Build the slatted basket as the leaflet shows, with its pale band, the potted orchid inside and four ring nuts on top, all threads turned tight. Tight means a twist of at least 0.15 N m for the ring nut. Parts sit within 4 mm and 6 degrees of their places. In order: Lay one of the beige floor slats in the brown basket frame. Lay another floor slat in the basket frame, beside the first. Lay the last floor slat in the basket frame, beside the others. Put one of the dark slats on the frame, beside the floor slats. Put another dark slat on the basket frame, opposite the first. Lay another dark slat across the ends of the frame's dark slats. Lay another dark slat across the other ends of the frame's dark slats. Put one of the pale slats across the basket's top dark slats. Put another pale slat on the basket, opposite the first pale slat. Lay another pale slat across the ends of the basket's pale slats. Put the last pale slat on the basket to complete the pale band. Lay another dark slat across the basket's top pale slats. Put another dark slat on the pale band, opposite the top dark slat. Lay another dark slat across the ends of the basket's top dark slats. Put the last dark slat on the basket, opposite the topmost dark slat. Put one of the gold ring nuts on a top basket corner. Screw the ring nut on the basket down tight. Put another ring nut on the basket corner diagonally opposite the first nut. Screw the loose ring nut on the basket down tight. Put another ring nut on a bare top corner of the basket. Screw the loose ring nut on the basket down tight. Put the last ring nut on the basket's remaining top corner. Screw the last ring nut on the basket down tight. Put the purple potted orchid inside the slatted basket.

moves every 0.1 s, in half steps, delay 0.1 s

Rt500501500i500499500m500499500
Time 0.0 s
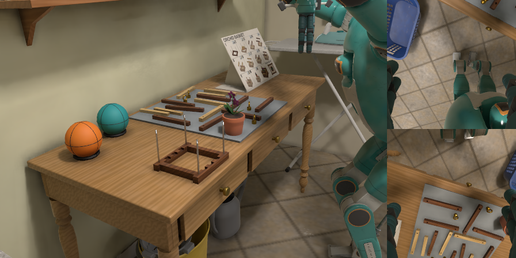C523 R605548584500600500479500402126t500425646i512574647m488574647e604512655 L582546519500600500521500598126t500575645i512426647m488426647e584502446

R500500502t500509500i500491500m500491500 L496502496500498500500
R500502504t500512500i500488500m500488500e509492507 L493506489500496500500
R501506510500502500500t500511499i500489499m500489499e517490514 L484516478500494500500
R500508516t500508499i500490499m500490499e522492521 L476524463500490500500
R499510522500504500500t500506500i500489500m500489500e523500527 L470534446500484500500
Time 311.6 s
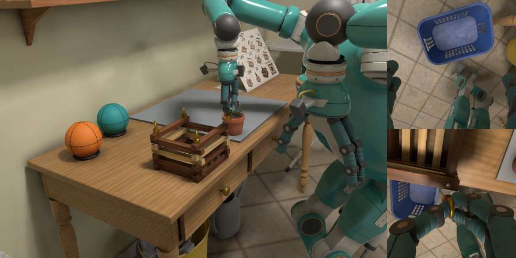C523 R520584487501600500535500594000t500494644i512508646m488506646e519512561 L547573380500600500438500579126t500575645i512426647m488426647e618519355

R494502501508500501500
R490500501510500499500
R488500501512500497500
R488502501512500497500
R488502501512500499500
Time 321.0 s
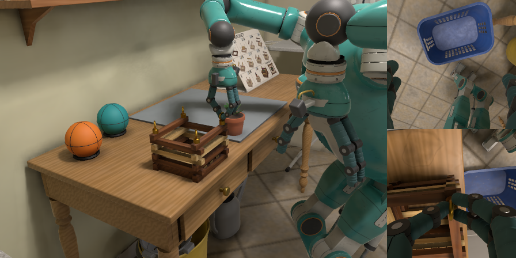C523 R516588489500600500573500431000t500491643i512508644m488508644e518516562 L547573380500600500438500579126t500575645i512426647m488426647e618519355

R505500494500620502500t500501500m500500501e506478487
R503500494500620502500
R501500492500622500500t500501500e506478487
R499500492500622500500i500501501e506478485
R497498494500620500500e508476487
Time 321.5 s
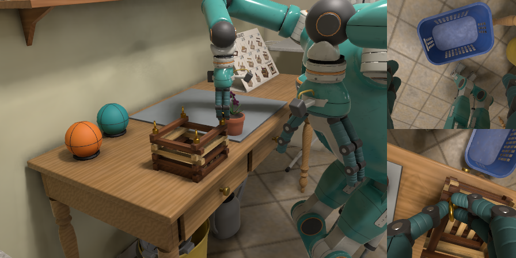C523 R517588487500600500470500405002t500489644i512508644m488509646e519510559 L547573380500600500438500579126t500575645i512426647m488426647e618519355

R496500496500620500500t500504498m500498499
R494500495500620502500t500505498i500499500e507480489
R494500497500620502500t500506498i500498500m500496499
R494500497500620502500i500497499m500496498e510476487
R494498499500620500500t500506498i500496499m500494498
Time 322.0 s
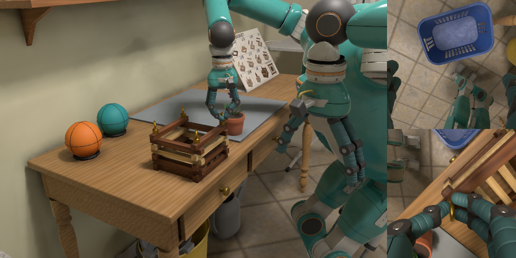C523 R516588486500600500401500485000t500491644i512508645m488509645e521505556 L547573380500600500438500579126t500575645i512426647m488426647e618519355

R494498501500620500500i500496498m500495498e514470485
R494500503500622502500m500494498
R495498506500620502500m500495499
R497498506500620500500i500497499m500496499e515472490
R497498506500620500500t500503499i500498500m500498499
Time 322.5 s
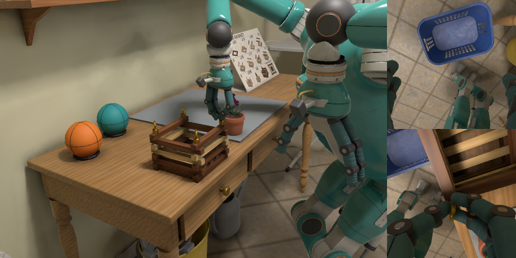C523 R514588486500600500435500576000t500492644i512507645m488507645e524498553 L547573380500600500438500579126t500575645i512426647m488426647e618519355

R500498504500578502500t500501500i500499500m500499500
R502496500500516500500t500499500i500500499m500501500
R502484498500462500500t500499500i500502500m500501500
R502468496500428500500t500497499i500503499m500503499e500502514
R502468496500404500500t500496500i500504500m500503499e496508516
